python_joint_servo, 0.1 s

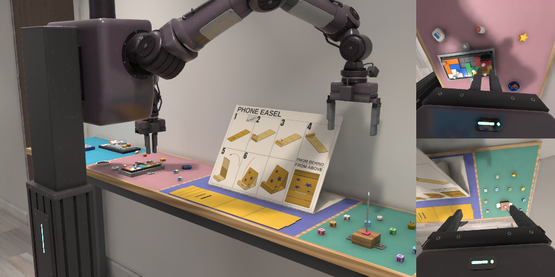R joints -25 125 4 83 -68 35 99, 445 -547 1059, 0 0 -100, 0 -100 0, 110. L joints 91 61 -111 110 -70 -6 36, 419 277 874, 0 -1 -100, 98 -21 0, 16. Torso joints 757. Base. Camera -667 -1124 1285, 69 69 -20, 71 -71 -1
right.servo_j([-0.437, 2.186, 0.065, 1.441, -1.191, 0.604, 1.720])
right.gripper.move(0.110)
left.servo_j([1.591, 1.060, -1.938, 1.915, -1.230, -0.103, 0.626])
left.gripper.move(0.016)
torso.move(0.757)
base.move(0.000, 0.000, 0.000)

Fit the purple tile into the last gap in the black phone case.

right.servo_j([-0.440, 2.191, 0.067, 1.435, -1.193, 0.610, 1.718])
left.servo_j([1.612, 0.942, -1.915, 1.853, -1.251, -0.053, 0.927])
left.gripper.move(0.030)
torso.move(0.754)
